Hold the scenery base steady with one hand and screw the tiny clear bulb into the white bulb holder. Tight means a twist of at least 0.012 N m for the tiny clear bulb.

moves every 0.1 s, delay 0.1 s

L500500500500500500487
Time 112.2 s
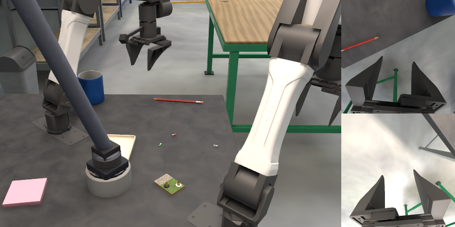C529 R586602424497600498425499566075 L474604521499600498424501566075

L501500494500503500500
L503501484501507499500
L507502471501513498500
L511502460502519497500
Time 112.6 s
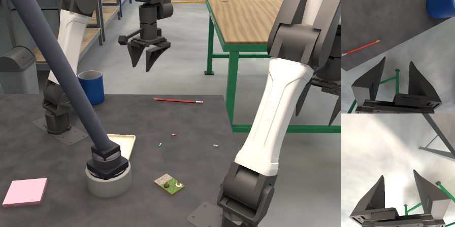C529 R586602424497600498425499566075 L475605515500600498431501572062

L513502452502523496500
L514503446502526495500
L514504441502528495500
L515504439502529495500
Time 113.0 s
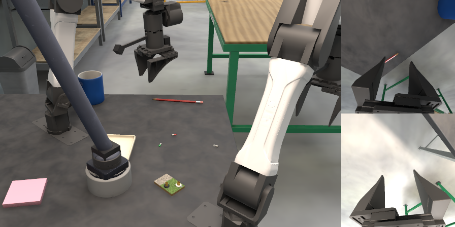C529 R586602424497600498425499566075 L481606494506600500460502592062

L515504439501529495500
L515505438501529495500
L514505438501528496500
L514504437501528496500
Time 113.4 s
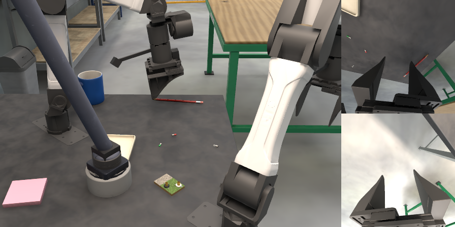C529 R586602424497600498425499566075 L488608470512599498499502600062

L514503438500529495500
L514505439500529495500
L513507439500529496500
L512507437499527496500
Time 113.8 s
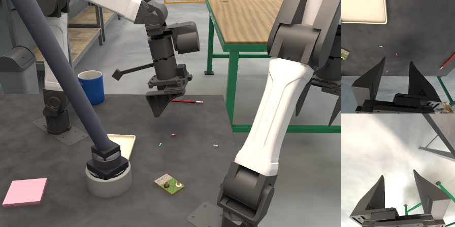C529 R586602424497600498425499566075 L493610445517598492538501593062

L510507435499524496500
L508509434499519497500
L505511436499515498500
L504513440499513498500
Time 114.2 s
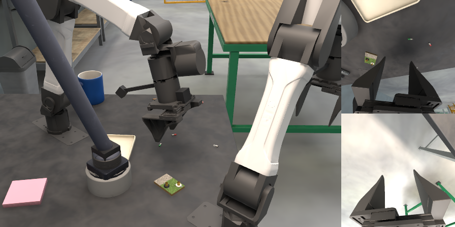C529 R586602424497600498425499566075 L497613420518597485562500579062

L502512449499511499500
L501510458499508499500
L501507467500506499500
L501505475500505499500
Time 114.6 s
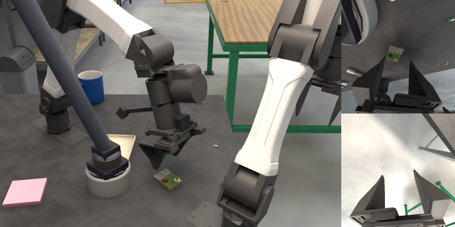C529 R586602424497600498425499566075 L497617403518597482571500570062

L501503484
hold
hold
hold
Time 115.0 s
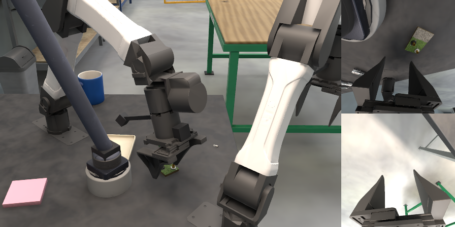C529 R586602424497600498425499566075 L497618399517597481573500568062

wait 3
R496501501499496500460 L500500500498496500460
R491502502497491500460 L499499502495492500460
R485504502495484500460 L496497504492487499460
R479506503494479499478 L496495507490482499466
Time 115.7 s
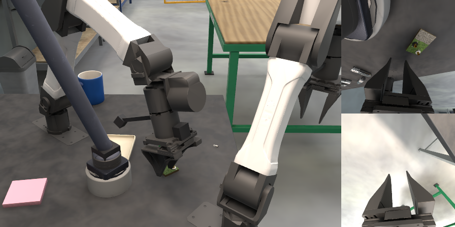C529 R583603425498600495418501557022 L496618399519596477566504575022

R475508503492475499500 L496493508487478500500
R473507503492473499500 L496492509485476500500
R474505505492472499500 L494492509484475500500
R473505505492471498500 L493493509484475501500
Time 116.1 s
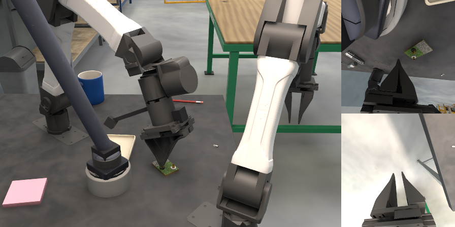C529 R572606427503599485403506524018 L494615403528590467539520590000

R474505504492471498500 L493494509483476502500
R474507503491471498500 L494494510483477502500
R476506504491472498500 L493493510483477502500
R476506505491472498500 L493493509482477502500
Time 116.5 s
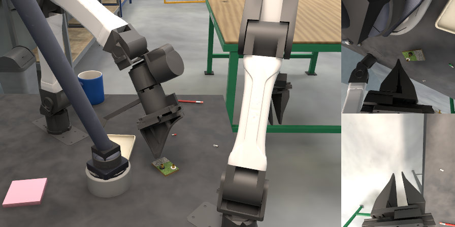C529 R562608430513596477402509484018 L492613407538583458508542590000

R475507505490471498500 L492494510481478502500
R473509504490471498500 L491496511480478502500
R472510504490471497500 L488498510480479503500
R470511504490472497500 L485500509480480503500
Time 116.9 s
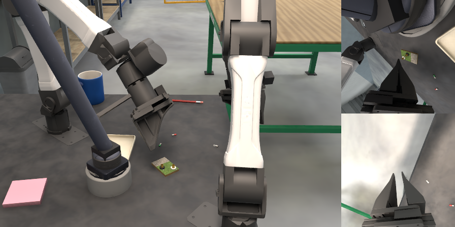C529 R551611432525593473416508446018 L488612411549572451481564574000

R467513505491473497500 L484501509480481503500
R466515505492475497500 L484502509481483503500
R469515504493478497500 L486501508484486502500
R473514504494482497500 L489500507487489502500
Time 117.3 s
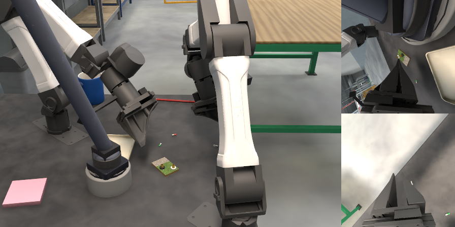C529 R537616434538589474439503421018 L482612414559561447463579549000

R480511503495487498500 L492500506490492501500
R486508502496491498500 L494501504492494501500
R492504502 L496501502
hold
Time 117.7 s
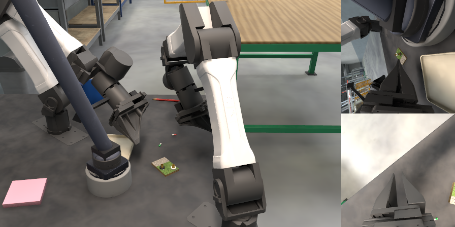C529 R531619435543587475449500414018 L480612416562556446458583537000

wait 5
R499503500
R496505499501499500500
R494508497
R493511496502500500500
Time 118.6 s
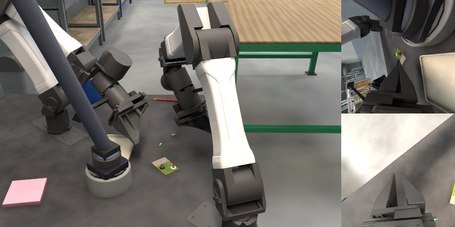C529 R530620434543587476450501413018 L480612416562556446458583537000

R493511496
R494510496501501501500
R496507498501501501500
R498506499
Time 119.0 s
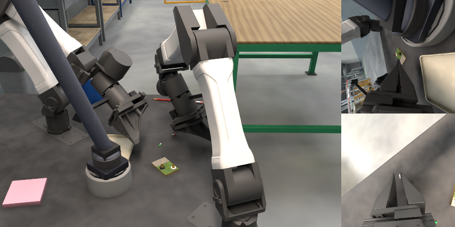C529 R528624433543588477450502414018 L480612416562556446458583537000

hold
hold
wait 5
R497504499
R496505500
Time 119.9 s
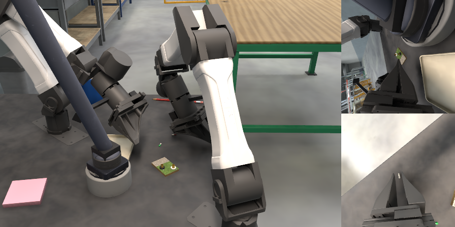C529 R528625433542588478450503414018 L480612416562556446458583537000

R497507500
R498507501
R498507501
R498506500
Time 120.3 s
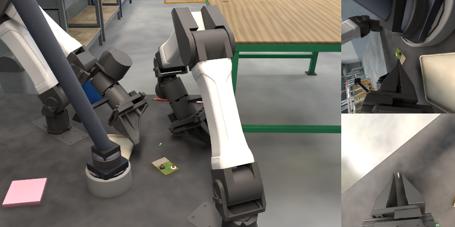C529 R527627433543588478450502414018 L480612416562556446458583537000

hold
hold
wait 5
R498505499500501500487
hold
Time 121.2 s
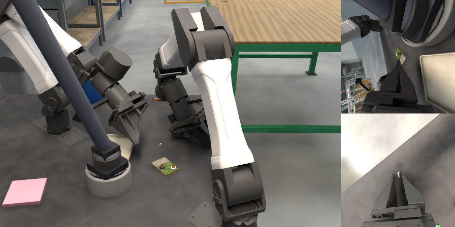C529 R527627434543588478450503414012 L480612416562556446458583537000

hold
R498505497
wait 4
R498503497
R498500497
R497497497498500501500
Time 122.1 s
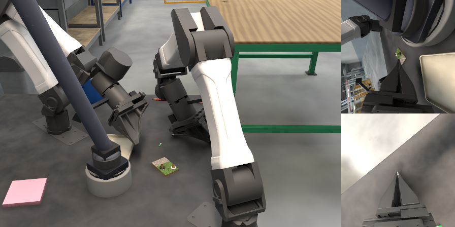C529 R527627434543588479450504414004 L480612416562556446458583537000

R497494498499500502500
R496491499501500504500
R496488500503500507500
R494485497505500513500
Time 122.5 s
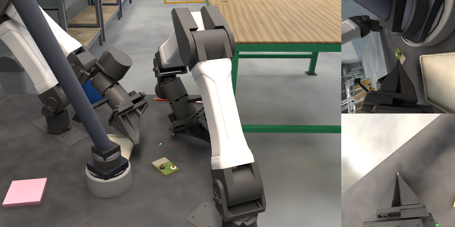C529 R527625433541589478450502414004 L480612416562556446458583537000

R493483493505500518500
R489485487505500522500
R485489483504499526500
R483492479504499528500
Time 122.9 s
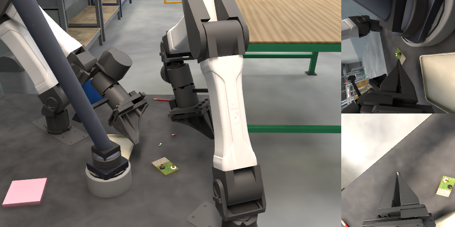C529 R523619430517597485450495414004 L480612416562556446458583537000

R482494479505498529500
R481494479507497528500
R480494479509496527500
R480494479510496527500 L503499500501504501500
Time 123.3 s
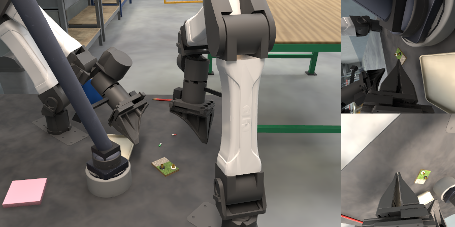C529 R516616422479598492457484411004 L480612416562556446458583537000

R481494479511495527500 L506498500502509502500
R481494480512494526500 L512497500503515502500
R482495480513494524500 L516497501502520502500
R483499484514494522500 L519498501500524501500
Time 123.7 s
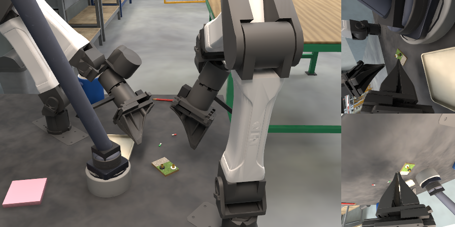C529 R508614414446584504469484406004 L483612416552560439462580546000

R485503488514494520500 L519501500498524500500
R487507493513495517500 L518508499497520499500
R490508496511496514500 L516516500496515499500
R492508499509497510500 L511518501497510500500
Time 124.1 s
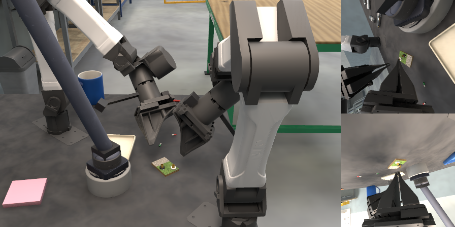C529 R503615409426566513478495403004 L490614415532558425478582554000

R495506500506497506500 L507514501498505500500
R497504500504498504500 L504507500
hold
hold
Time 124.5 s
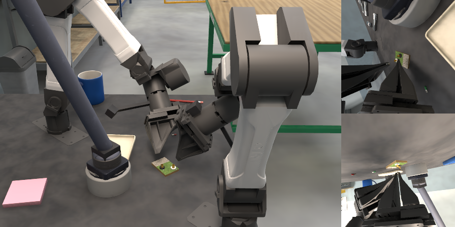C529 R501617409421559516481500402004 L492619416527556422481583553000

R500501499500500500500
hold
R500500500
R500500500
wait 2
R497501500499500501500 L501502501
R495502500498500503500 L500505501499501499500
R494503499497500504500 L498508501
